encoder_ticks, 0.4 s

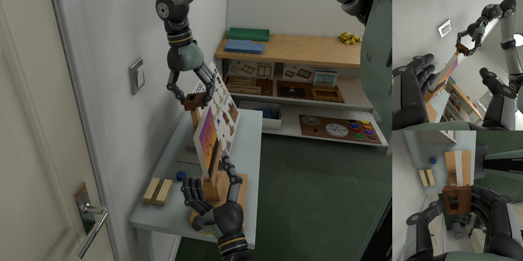R joints 120 -2 -125 72 -72 51 -21, 546 -8 372, -22 -1 -98, -98 1 22, 46, tips 0 -32 145, 23 32 147, 0 32 147, -23 32 147. L joints -9 41 -17 96 -18 56 170, 477 169 266, 44 -80 41, -71 -3 70, 90, tips 0 55 145, 23 -53 147, 0 -53 147, -23 -52 147. Torso joints 858. Base. Camera 409 691 727, 16 -83 -54, -98 -19 0
3418,2025,624,2865,1234,2631,1806,46,0,-32,145,23,32,147,0,32,147,-23,32,147,1942,2514,1850,3144,1849,2688,3988,90,0,55,145,23,-53,147,0,-53,147,-23,-52,147,858,0,0,2048

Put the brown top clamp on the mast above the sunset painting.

3406,2033,632,2878,1241,2610,1819,31,0,-19,142,23,25,146,0,25,145,-23,24,145,1943,2514,1849,3144,1849,2689,3988,91,0,55,145,23,-53,147,0,-53,147,-23,-53,147,858,0,0,2048
